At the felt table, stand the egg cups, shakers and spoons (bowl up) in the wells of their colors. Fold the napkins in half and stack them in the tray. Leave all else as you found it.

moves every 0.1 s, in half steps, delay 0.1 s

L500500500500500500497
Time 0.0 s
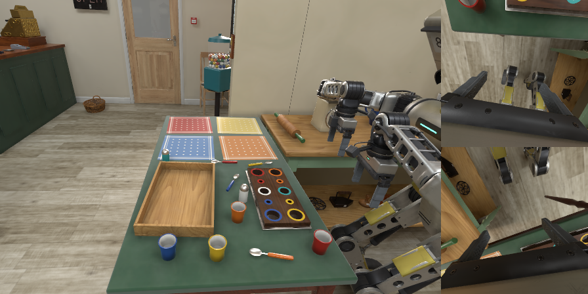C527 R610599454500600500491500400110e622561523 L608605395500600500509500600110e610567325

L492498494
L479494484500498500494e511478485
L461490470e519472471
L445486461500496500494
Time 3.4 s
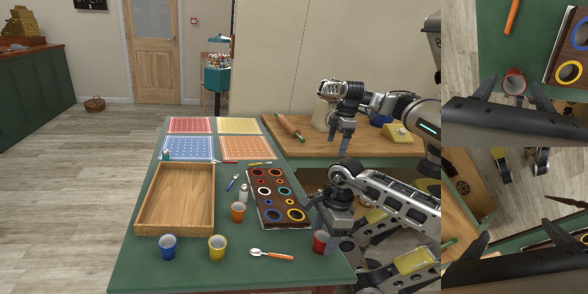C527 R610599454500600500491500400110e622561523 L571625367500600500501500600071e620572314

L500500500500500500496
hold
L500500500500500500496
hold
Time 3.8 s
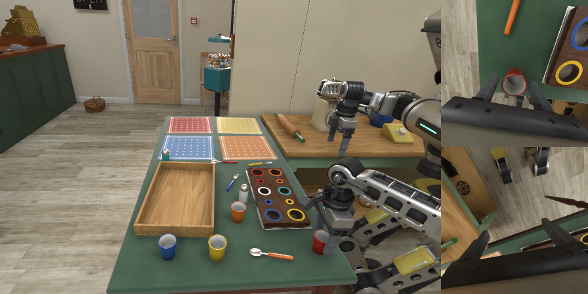C527 R610599454500600500491500400110e622561523 L571625366500600500500500600063e620572314

L500500500500500500496
hold
L500500500500500500496
hold
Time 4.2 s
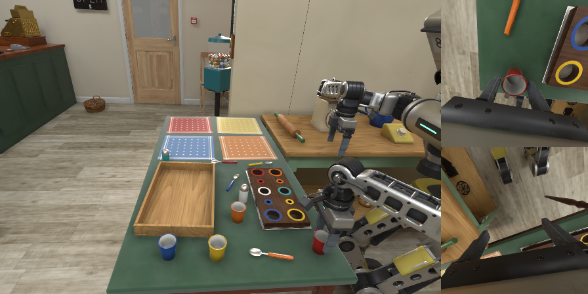C527 R610599454500600500491500400110e622561523 L571625367499600500500500600055e620572314

L500500500500500500496
hold
L500500500500500500496
hold
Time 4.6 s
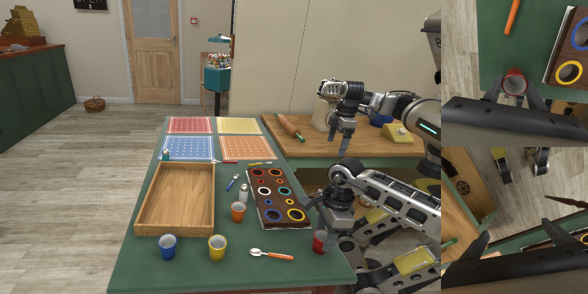C527 R610599454500600500491500400110e622561523 L571625367499600500500500600047e620572314

L500500500500500500496
hold
L500500500500500500496
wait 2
L500484500
L501466503
L503446508501502498500
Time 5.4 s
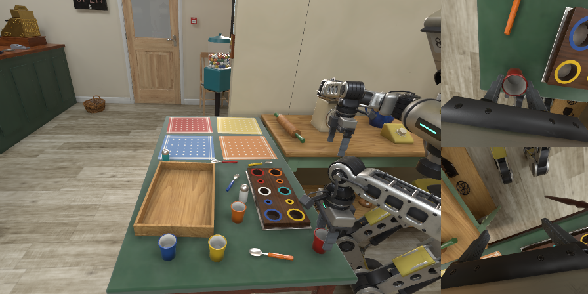C527 R610599454500600500491500400110e622561523 L571623367499600500500500600045e620572314

L507438518501504498500
L514440534500506500500
L521450548498508499500
L521460548498508499500
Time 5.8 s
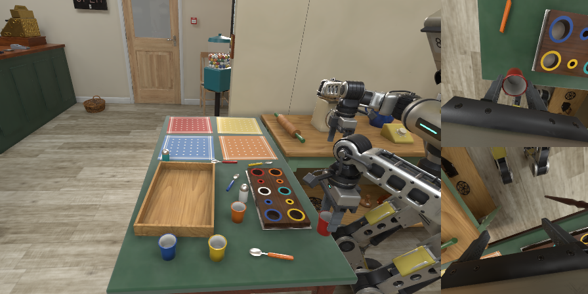C527 R610599454500600500491500400110e622561523 L573611372500600500504500600045e618568315

L518472543501506498500e480482522
L515480535503504499500
L511486524500504500500
L505492513500502500500
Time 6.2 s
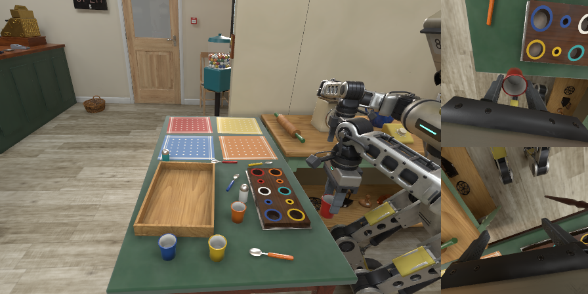C527 R610599454500600500491500400110e622561523 L577605381500600500508500600045e614565320

hold
L500500500
hold
B501500500
B507500503
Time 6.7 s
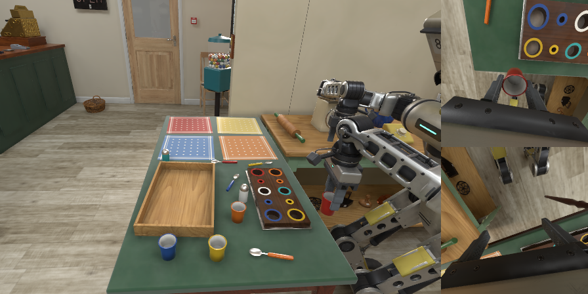C527 R610599454500600500491500400110e622561523 L577604382501600500509500600045e613564321

B519500508
B533500514
B545501519
B554501523
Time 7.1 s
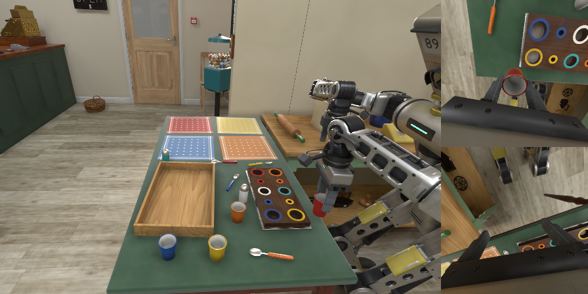C527 R599599452500600500494500400110e612561522 L569604379500600500506500600045e608564320

B560501525
B563502526
B562502526
L501500498 B557501525
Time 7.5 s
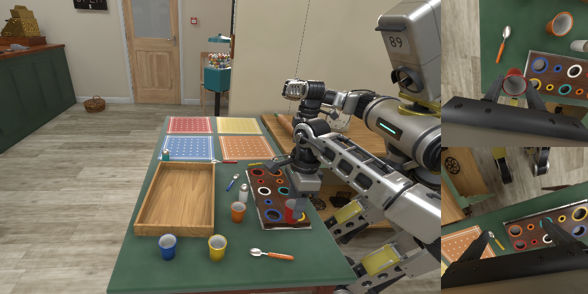C527 R571599447500600500501500400110e580561517 L546604371501600500498500600045e591564315

B550501522
B540501517
L500498500 B528501512
B514500506
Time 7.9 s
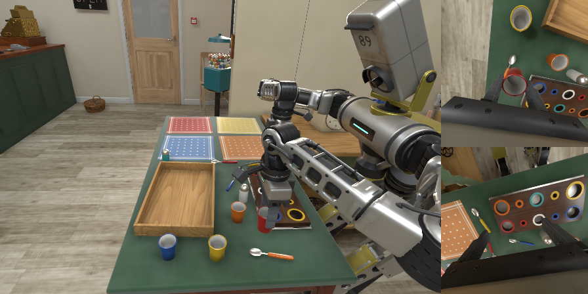C527 R549599441500600500507500400110e552561511 L529604364501600500492500600045e576564310

hold
hold
hold
hold
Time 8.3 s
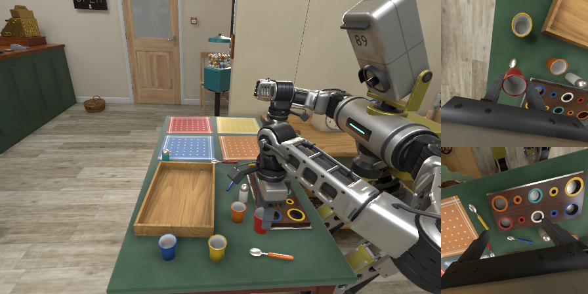C527 R548599440500600500508500400110e548561510 L528604363500600500492500600045e573564310

hold
R499500502 L501500503
R493498517499500502500e512488523 L502500516
R487498536500500504493e524478541 L504498532
R480496557499500506500e535488555 L506498551500502500500
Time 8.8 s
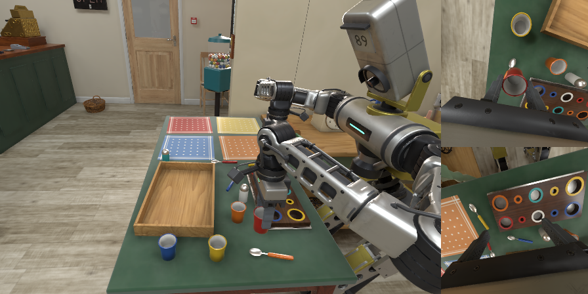C527 R547599441499600500508500400110e549560512 L528604364500600500492500600045e573564310

R472494569499500508496e545498563 L508498562
R468492578500500511500 L508498571
R468492580499500513495 L509496574
R469494580500500511500 L511496575500502500500
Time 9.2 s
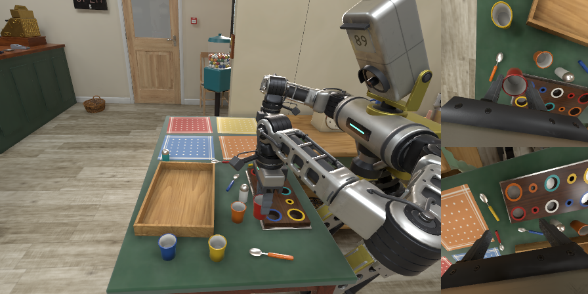C527 R541597455493600499508500400099e558559525 L529604377500600500492500600045e566564317

R468494580500500511496 L510498576
R464494578500500511500 L509498580502502501500
R460494577502500512495 L510500583
R457494573501500513500 L511500585
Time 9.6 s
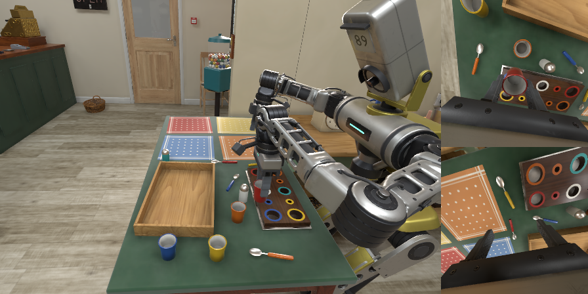C527 R534596473485599498508499400090e571561537 L531603394500600500494500600045e558564329

R455496570498500514497 L511502585499502502500
R454498565498498514500 L513504586e473492571
R453500558501498513496 L514504584e479488574
R455500554501498513500 L512504584
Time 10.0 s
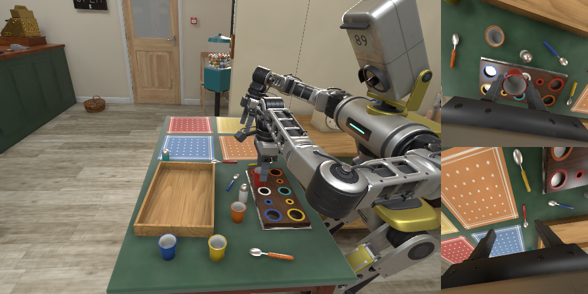C527 R525595488476597497509499400082e582562543 L534604412500600500495500600045e552563344

R455500554499498513496 L512506584
R456496555498500514500 L513502586
R458498552499500513495 L513504586502502501500
R454500552499498513500 L512510584
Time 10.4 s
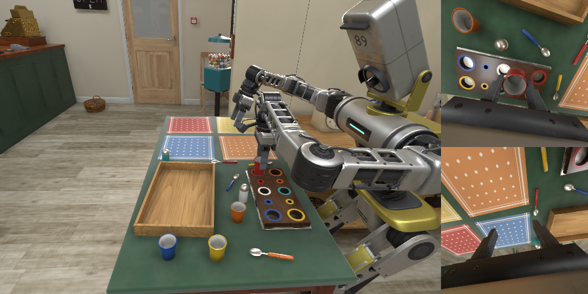C527 R515595499466594496510500401074e587563546 L537605431500600500495500600045e549562361

R450500550498498514494 L510518578
R455502539500500515500 L507532560
R464504523499500513497 L505542539
R473504508499500508500 L502540520
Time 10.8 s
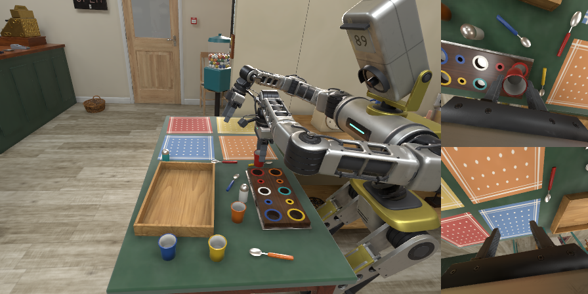C527 R505595510457590495511500401063e589564546 L539609447500600500496500600045e549563376

R481502503499500506500 L502532510
L501518503
R498500499
hold
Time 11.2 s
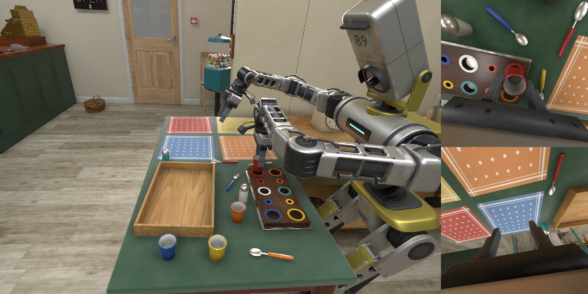C527 R501596511453588494511500401060e589564546 L539616450499600500495500600045e550567378

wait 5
L500500500
L500504500
L501508503
L501510503
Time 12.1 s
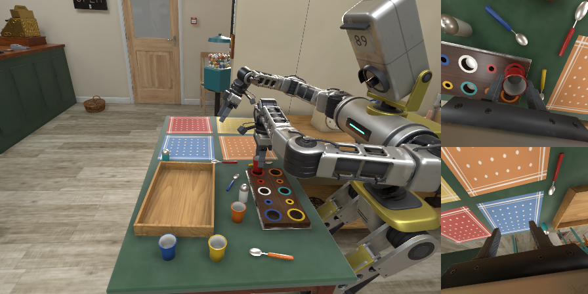C527 R501596511453588495511500401060e589564546 L539616450499600500496500600045e550567378

L502512501
L500512500
L500512500
L500510500
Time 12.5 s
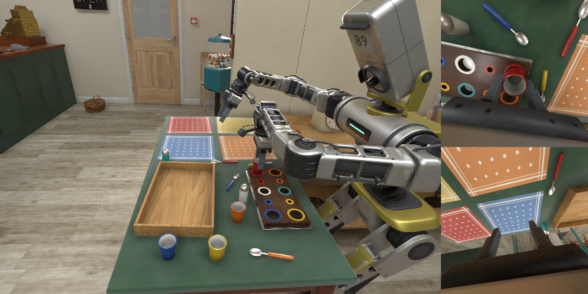C527 R501596511453588495511500401060e589564546 L539619450499600500495500600045e550568378

L500510500
L500510500
L500512500
L500512500e500500500
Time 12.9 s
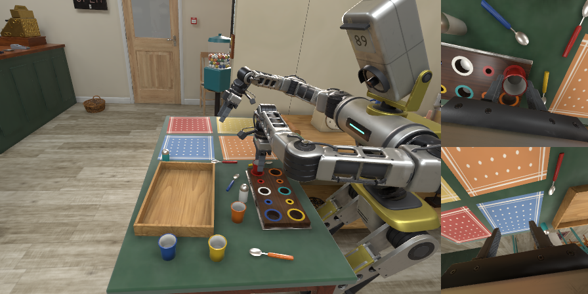C527 R501596511453588495511500401060e589564546 L539621450499600500496499600045e550570378

L500512500e500500500
L500510500e500502500
L500510500
L500500500
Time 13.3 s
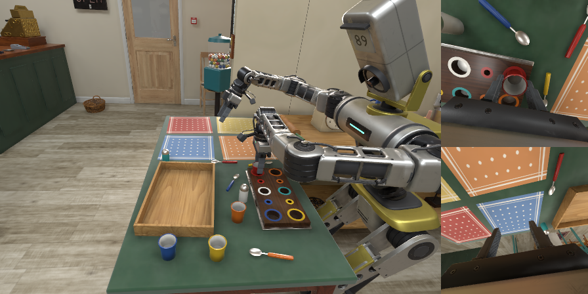C527 R501596511453588495511500401060e589564546 L539623450499600500496500600045e550570378

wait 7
L501502498
L501504498
L501506498
L501508498498500499500
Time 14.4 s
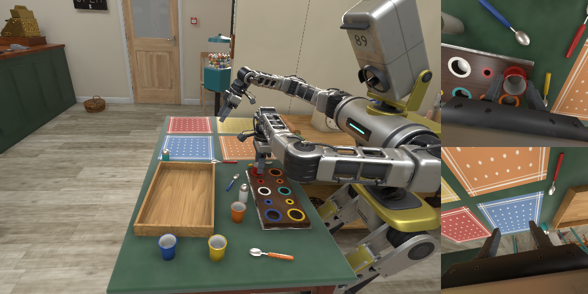C527 R501596511453588495511500401060e589564546 L539623450499600501496499600045e550570378

hold
hold
L500500500500500500500
hold
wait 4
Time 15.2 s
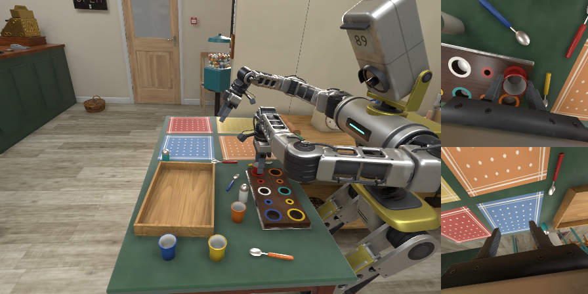C527 R501596511453588495511500401060e589564546 L539623450499600500496500600045e550570378

L500500500500500500519
hold
hold
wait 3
L500484500
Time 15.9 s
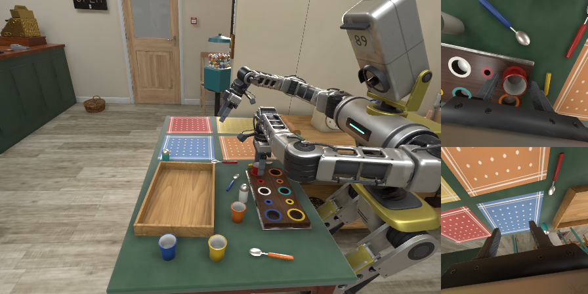C527 R501596511453588495511500401060e589564546 L539623450499600500496500600064e550570378

L500464500
L498444495
L494434484
L484444462
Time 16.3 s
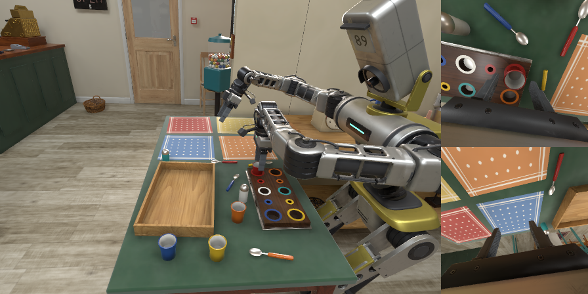C527 R501596511453588494511500401060e589564546 L539616450499600500496500600064e549567378

L475464441
L470482428498498499500
L470490424498498499503
L470496424
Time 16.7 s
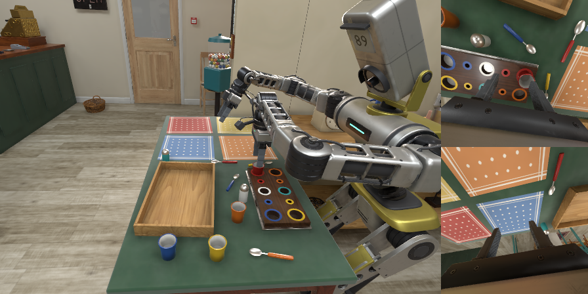C527 R501596511453588494511500401060e589564546 L535607438499600500495500600064e548563368

L470496424501498498500e504498436
L467496425e506496435
L467496425500498500500e510496441
L470500424e511498444
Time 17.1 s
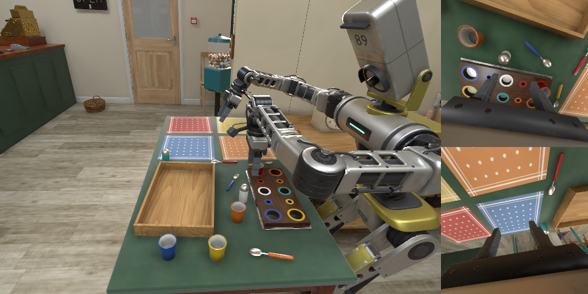C527 R501596511453588494511500401060e589564546 L528606422500600500494500600067e549563354

L470504424498498499500
L469512426
L470522428
L474526439
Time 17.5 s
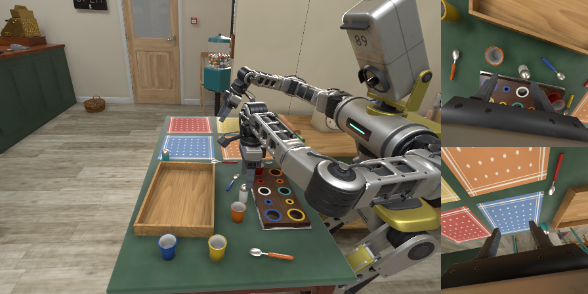C527 R501596511453588494511500401060e589564546 L521607406500600500493500600067e552564341

L478524449
L484520462
L488516473
L495508487
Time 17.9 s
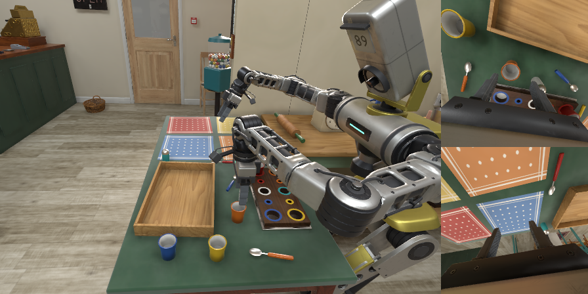C527 R501596511453588494511500401060e589564546 L517612394500600500493500600067e555567334

hold
L500500500
hold
L500502500
L500510500
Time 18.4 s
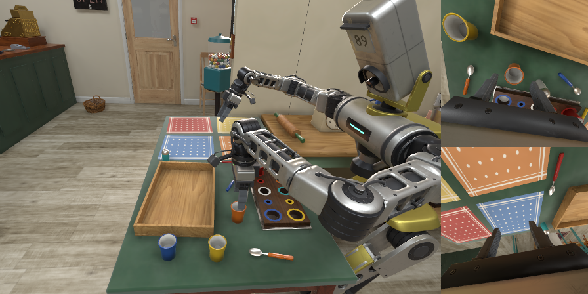C527 R501596511453588495511500401060e589564546 L516613393500600500493500600067e556567333

L500520500
L500530500
L500536500
L500536500
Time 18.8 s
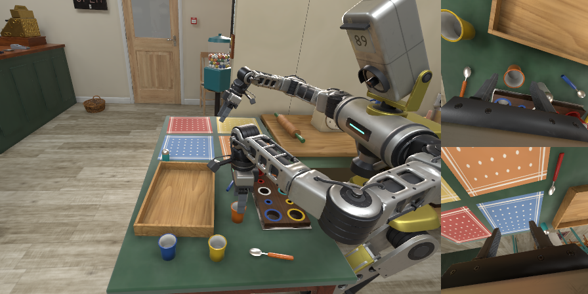C527 R501596511453588495511500401060e589564546 L516618393500600500493500600067e556569333

L500532500502498501500
L501524498
L501518498
hold
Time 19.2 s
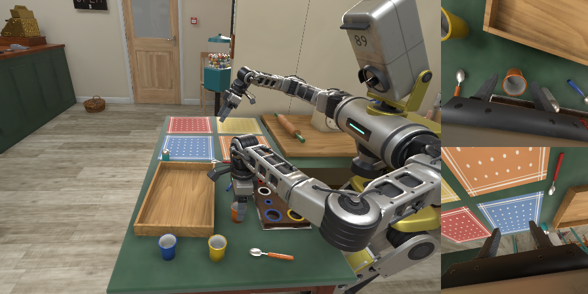C527 R501596511453588495511500401060e589564546 L516625392500600500492500600067e557573333

hold
L499500502
hold
L500500500500500500496
hold
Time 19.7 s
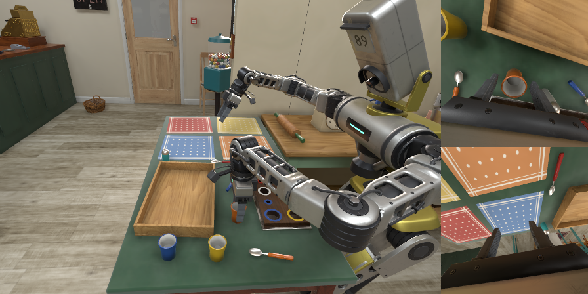C527 R501596511453588495511500401060e589564546 L516625393500600500492500600067e557573333

L500500500500500500496
hold
L500500500500500500496
hold
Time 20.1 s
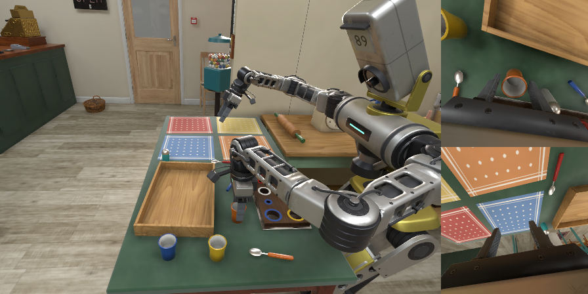C527 R501596511453588495511500401060e589564546 L516625392500600500492500600060e557573333

L500500500500500500496
hold
L500500500500500500496
hold
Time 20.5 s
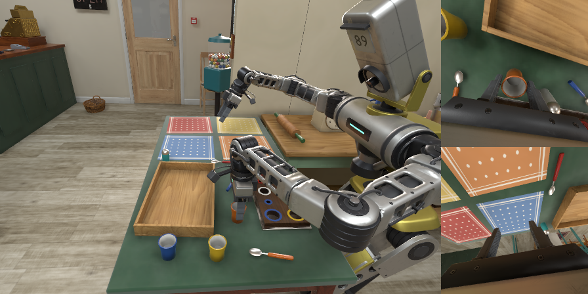C527 R501596511453588495511500401060e589564546 L516625392500600500492500600052e557573333

L500500500500500500496
hold
L500500500500500500496
hold
L500500500500500500496
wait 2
L500482500
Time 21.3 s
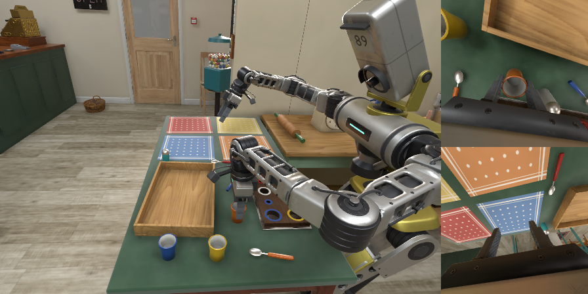C527 R501596511453588495511500401060e589564546 L516625392500600500492500600045e557573333

L502460501e498476499
L505436504e495460502
L510426511
L529434528500502500500
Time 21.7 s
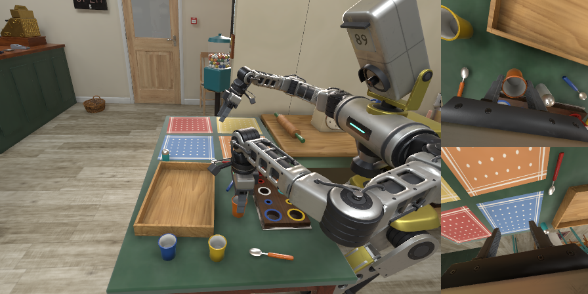C527 R501596511453588495511500401060e589564546 L516617393500600500492500600045e556569332

L549450543
L561474555498502499500
L566486559498504499500
L567492562
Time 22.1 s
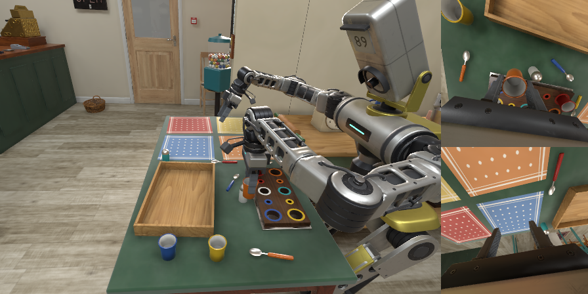C527 R501596511453588495511500401060e589564546 L525607401499600500493500600045e554564336

L567492562501502498500
L564494563501502498500
L561496566
L553498573502502501500
